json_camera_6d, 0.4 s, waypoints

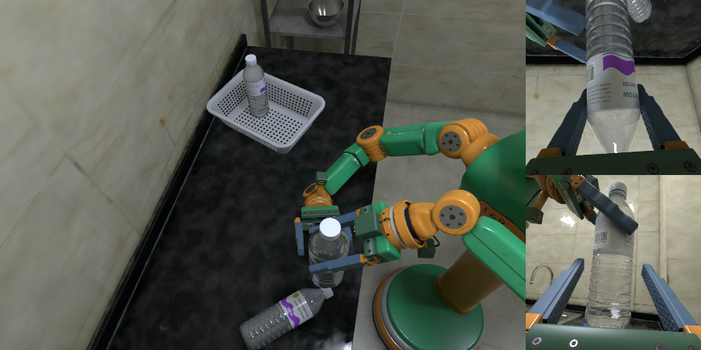R 118 138 683, -7 37 -93, -99 6 10, 80. L 93 127 616, -71 34 61, -6 84 -55, 57. Camera 906, -11 -55 -83
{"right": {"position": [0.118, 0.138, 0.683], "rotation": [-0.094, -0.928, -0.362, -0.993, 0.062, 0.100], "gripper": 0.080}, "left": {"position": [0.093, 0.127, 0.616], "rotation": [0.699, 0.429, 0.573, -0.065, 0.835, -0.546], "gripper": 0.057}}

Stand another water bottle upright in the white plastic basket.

{"right": {"position": [0.121, 0.125, 0.709], "rotation": [-0.110, -0.844, -0.525, -0.993, 0.066, 0.102], "gripper": 0.080}, "left": {"position": [0.098, 0.138, 0.648], "rotation": [0.682, 0.505, 0.528, -0.211, 0.828, -0.519], "gripper": 0.045}}
